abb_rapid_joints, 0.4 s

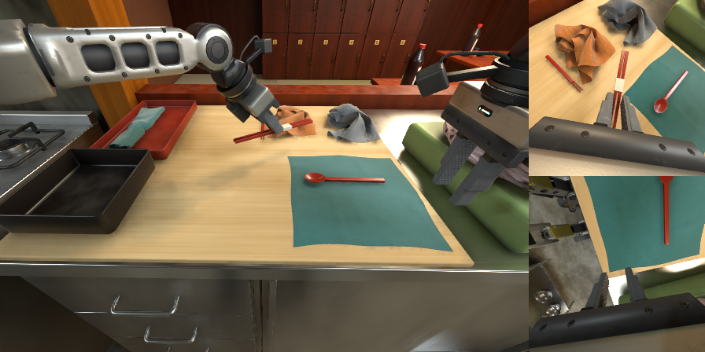R joints 127 64 -105 120 113 -98 -33, 348 -256 110, 0 0 -100, 100 -3 0, 30. L joints 105 21 -102 77 107 -50 -4, 577 -22 82, 33 -51 -79, -85 -53 0, 15. Torso joints 374. Base. Head 0 40. Camera 125 0 315, 77 0 -64, 0 -100 0
T_ROB_R: MoveAbsJ [127.1,63.6,-105.1,120.0,112.9,-97.9,-32.5], vmax, fine, tool0;
T_ROB_R: g_MoveTo 29.9;
T_ROB_L: MoveAbsJ [105.1,20.6,-101.6,77.0,107.5,-49.8,-4.0], vmax, fine, tool0;
T_ROB_L: g_MoveTo 15.0;
Set_torso [373.8];
Set_base [0.0,0.0,0.0];
Set_head [0.0,39.9];

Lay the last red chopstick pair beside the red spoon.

T_ROB_L: MoveAbsJ [101.6,14.1,-96.5,75.1,112.7,-54.1,-18.7], vmax, fine, tool0;
T_ROB_L: g_MoveTo 9.6;
Set_base [-0.1,0.0,0.0];
